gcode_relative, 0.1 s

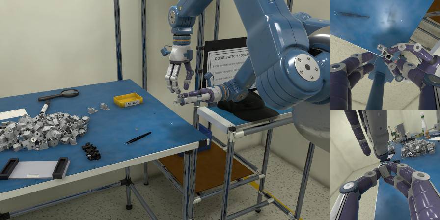R 582 167 128, 0 100 0, 95 0 -31, 4, tips 0 -13 148, 12 11 147, -12 4 144. L 582 181 177, -9 3 -100, 38 -92 -6, 40, tips 0 29 145, 12 -28 146, -12 -28 146. Camera -349 734 564, 81 -43 -40, -46 -89 1

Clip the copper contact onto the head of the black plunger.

T1 G91 G1 X0.0 Y0.0 Z0.0 A0.0 B0.0 C0.0 S0.0
T1 M100 (thumb) 0.0 1.0 -2.5
T2 G91 G1 X0.0 Y0.0 Z0.0 A0.0 B0.0 C0.0 S40.7
